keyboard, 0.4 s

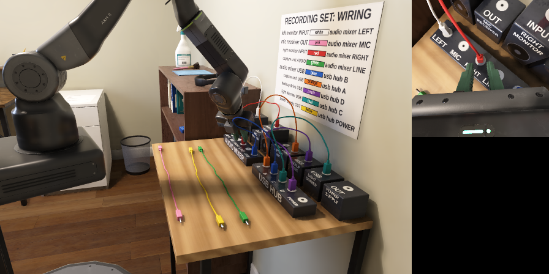R 122 329 923, 30 81 50, 86 0 -51, 23. Base. Camera 1153, 0 34 94, 100 0 0

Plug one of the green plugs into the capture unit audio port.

> a61 r43 s40 k16 q2 j5 x3
